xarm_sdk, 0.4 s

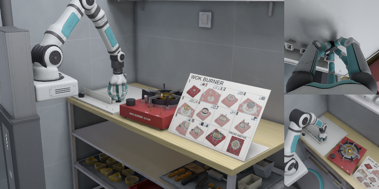R 528 163 34, 0 0 -100, -36 -93 0, 17, tips 0 -16 147, 25 -8 147, 9 13 147, -10 14 147, -28 -9 147. Base. Camera -443 -1584 626, 53 80 -28, 84 -55 -1
arm.set_servo_cartesian([528.3, 163.3, 34.2, -180.0, 0.0, -21.3])
arm.set_gripper_position(93)
arm.move_thumb(0.0, -16.3, 147.0)
arm.move_index(25.2, -8.5, 147.2)
arm.move_middle(9.2, 13.0, 146.8)
arm.move_ring(-10.4, 14.3, 146.6)
arm.move_little(-28.1, -8.9, 146.6)
base.move(0.0, 0.0, 0.0)

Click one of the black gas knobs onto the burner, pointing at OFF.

arm.set_servo_cartesian([528.6, 163.4, 34.2, -180.0, 0.1, -21.3])
arm.set_gripper_position(0)
arm.move_thumb(0.0, -6.5, 142.3)
arm.move_index(13.7, -4.5, 141.7)
arm.move_middle(1.2, 1.9, 140.3)
arm.move_ring(-3.4, 4.5, 140.7)
arm.move_little(-17.6, -5.9, 142.1)
base.move(-0.1, 0.0, 0.0)
